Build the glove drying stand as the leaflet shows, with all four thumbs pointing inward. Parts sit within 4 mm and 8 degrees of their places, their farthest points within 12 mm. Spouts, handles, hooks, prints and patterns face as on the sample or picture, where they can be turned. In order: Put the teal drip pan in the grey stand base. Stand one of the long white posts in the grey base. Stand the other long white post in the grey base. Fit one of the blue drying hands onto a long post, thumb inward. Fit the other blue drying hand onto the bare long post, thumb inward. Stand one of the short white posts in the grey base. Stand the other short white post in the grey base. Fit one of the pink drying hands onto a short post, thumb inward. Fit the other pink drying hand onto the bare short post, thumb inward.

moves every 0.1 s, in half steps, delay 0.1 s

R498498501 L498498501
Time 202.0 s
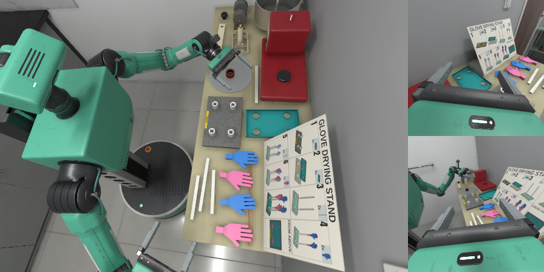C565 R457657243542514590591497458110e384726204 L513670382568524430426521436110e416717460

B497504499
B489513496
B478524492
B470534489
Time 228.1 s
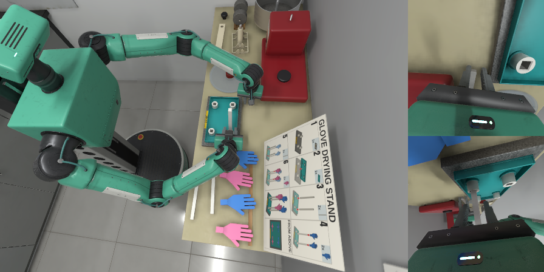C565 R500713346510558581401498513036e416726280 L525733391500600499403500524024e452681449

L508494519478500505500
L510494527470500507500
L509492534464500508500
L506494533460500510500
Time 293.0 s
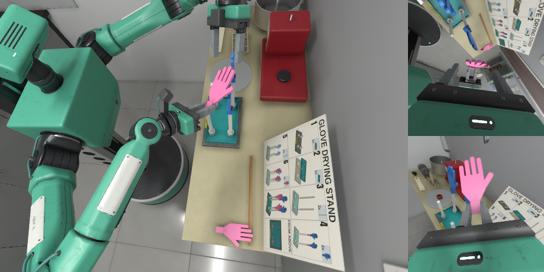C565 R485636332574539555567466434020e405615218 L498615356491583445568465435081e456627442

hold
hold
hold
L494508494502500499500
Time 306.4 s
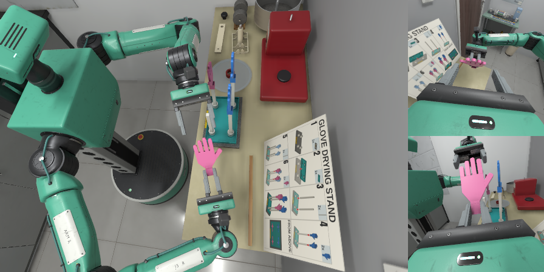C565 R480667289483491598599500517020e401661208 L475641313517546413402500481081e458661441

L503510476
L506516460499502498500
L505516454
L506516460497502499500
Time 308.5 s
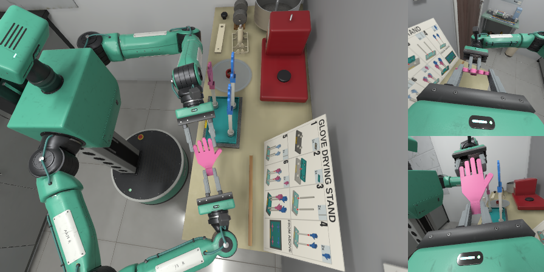C565 R480667289483491598598500517020e401661208 L478647301516545412402500482058e459664432

hold
hold
R498498496 L497494506
R500498487 L495490516501498502500
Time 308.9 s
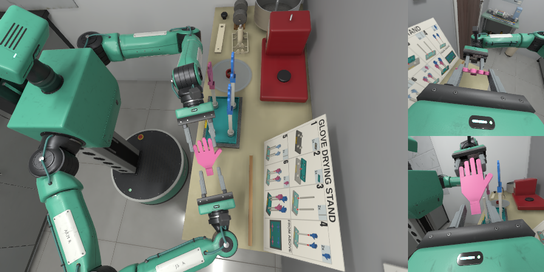C565 R480667289483491598599500517047e401661208 L478647301516545412402500482058e459664432

R503500471 L496486534506492506500
R507502453 L494484551512482514500
R508504443 L493484563516470521500
R507504446 L497488570521460527500
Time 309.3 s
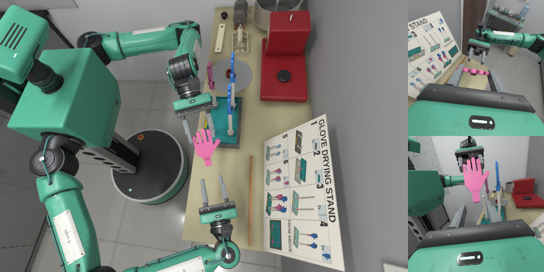C565 R482667281483491598599500517047e400661208 L477644309521551417404494473058e459660436

R507502458 L498494572524454528500
R504500473e507496505 L499498569525450525500
R501498488 L499500569523448522500
R498498496 L499502569524446519500
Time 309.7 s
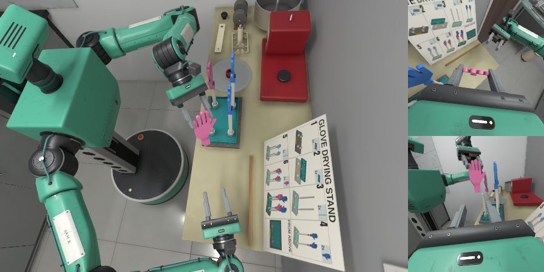C565 R483668272483491598599500517047e400661208 L477643324535569437422484440058e459648441

L501506570523444517500
L500504568522444511500
L499508566520446507500
R497496504 L499512562518450504500
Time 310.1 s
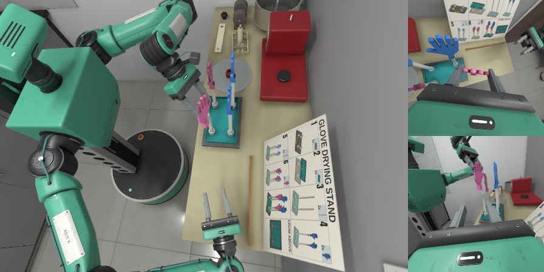C565 R483669272483491598599500517047e400661208 L477645338547582466455489411058e457636442

L500516555514456501500e493466499
L501520545511464499500e489458508
L501520531507476496500e491470509
L499518519504488498500e497492504
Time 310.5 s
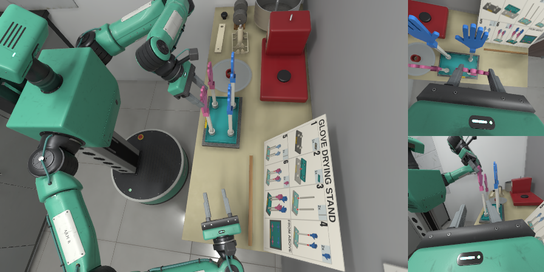C565 R483668272483491598599500517047e400661208 L478650349554584491485499401058e455626444

L498514508
hold
hold
L496498502
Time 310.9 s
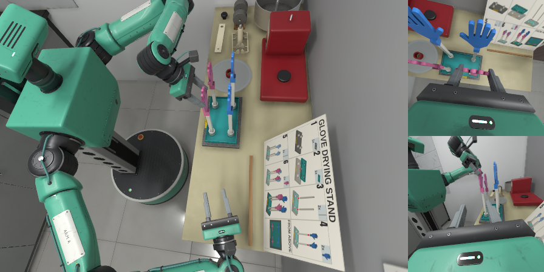C565 R483668272483491598599500517047e400661208 L478652350554584492487499401058e455627444

hold
hold
hold
L499502503
L499506503502500499500
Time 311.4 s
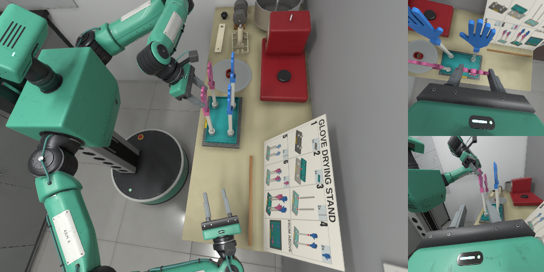C565 R483668272483491598599500517047e400661208 L478652350554584492487499401058e455627444

L497508504
L497508504
L497510504
L497510504
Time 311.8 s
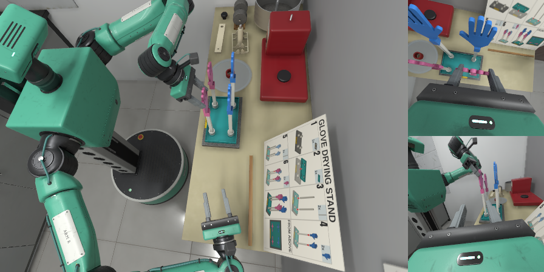C565 R483668272483491598599500517047e400661208 L478654350554584493487500401058e455628444

L496510502
L498510501
L498510501
L499514503501500502500
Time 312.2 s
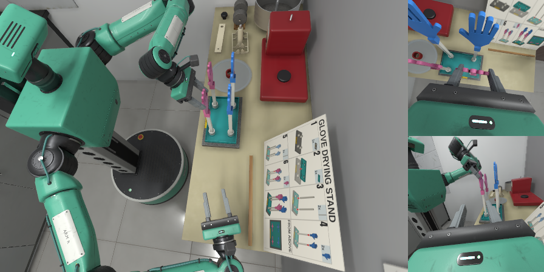C565 R483668272483491598599500517047e400661208 L478656350555584493487500401058e456629444

L499516503
L500518504
L500518504
L500520504
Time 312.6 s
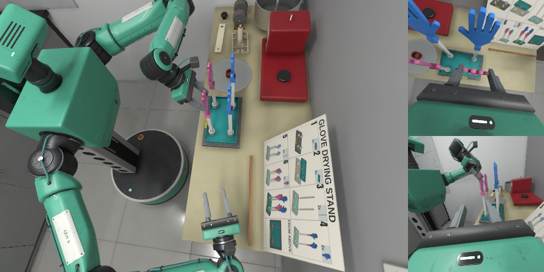C565 R483668272483491598599500517047e401661208 L478658350554584493487500401058e456630444

L500520504
L500520504
L499520503
L499520503
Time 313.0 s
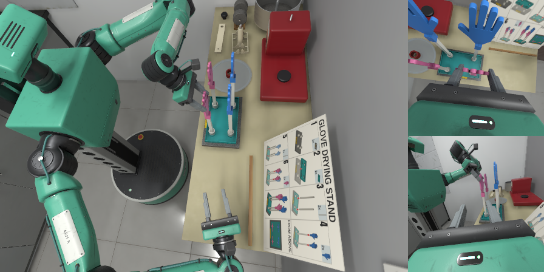C565 R483668272483491598599500517047e401661208 L478660350554584492487500401058e456632445

L499520503
L499498503500500500500
L502498504501500502500
hold
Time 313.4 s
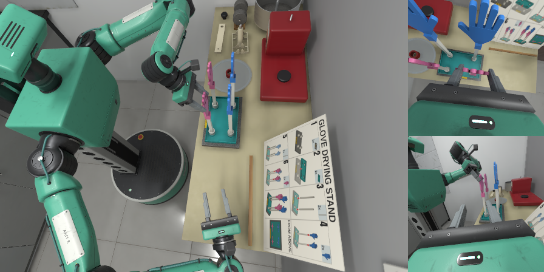C565 R483669272483491598599500517047e401661208 L478661350554584492487500401058e456632445

hold
hold
hold
L496500502502500499523
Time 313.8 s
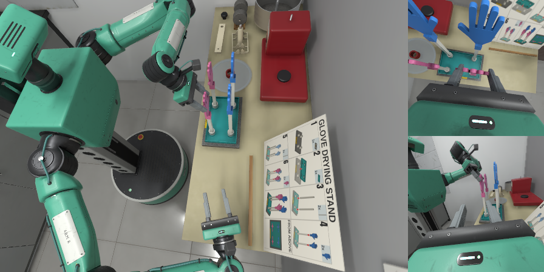C565 R483668272483491598599500517047e400661208 L478661350554584492487500401058e456632445

hold
L497498504
hold
L497496504
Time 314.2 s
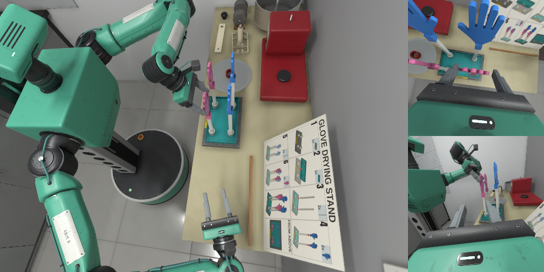C565 R483668272483491598599500517047e400661208 L478661350554584493487500401081e456632445

L492488502
L483476502499500503500
L466452505499506503500e489460506
L454430507499514503500e479436516
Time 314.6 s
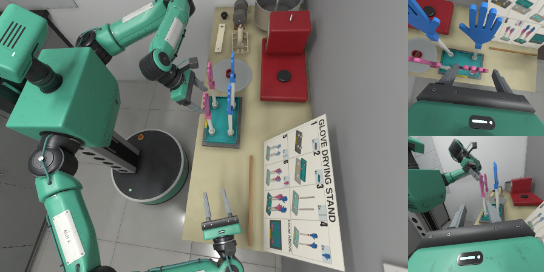C565 R483668272483491598599500517047e400661208 L476657350553584493486500401081e456630445

L442416506500526504500e477442521
L439414506500536504500
L448422505498536501500
L459438504499530498500
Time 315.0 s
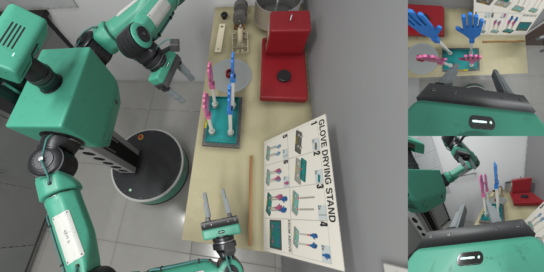C565 R483668272483491598599500517047e400661208 L463638351549585480463500407081e451617450

L471456502501520497500
L482474501501510497500
L489486501
hold
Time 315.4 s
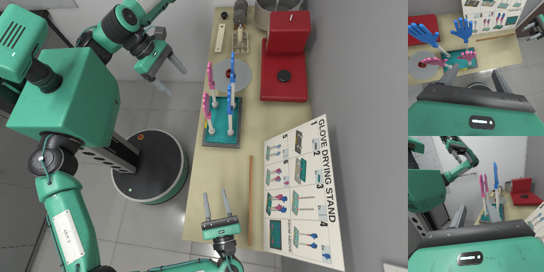C565 R483668272483491598599500517047e400661208 L459632351548584476454501411081e449615450

hold
hold
hold
hold
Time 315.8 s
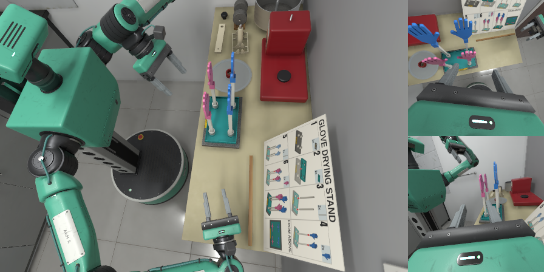C565 R483668272483491598599500517047e400661208 L459631351548584476454501411081e449615450

hold
hold
hold
hold
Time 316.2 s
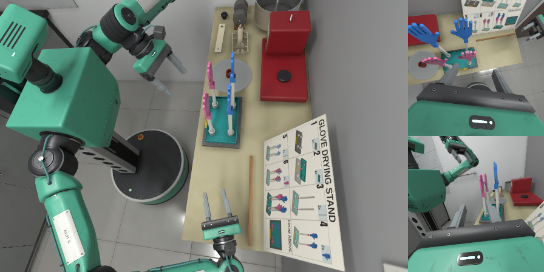C565 R483668272483491598599500517047e400661208 L459631351548584476454501411081e449615450

done
